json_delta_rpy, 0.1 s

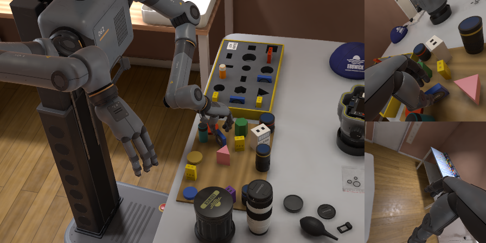R 420 -477 600, -1 0 -100, 87 -50 -1, 96, tips 17 -13 122, 29 106 123, 6 107 125, -18 107 121. L 420 128 93, 0 -1 -100, -66 -75 1, 27, tips 17 -25 123, 25 -68 125, 6 -69 125, -13 -40 67. Base. Camera 894 -1243 1517, -30 66 -69, 93 35 -7

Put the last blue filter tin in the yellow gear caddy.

{"left": {"position": {"x": 0.0, "y": 0.2, "z": -6.7}}}
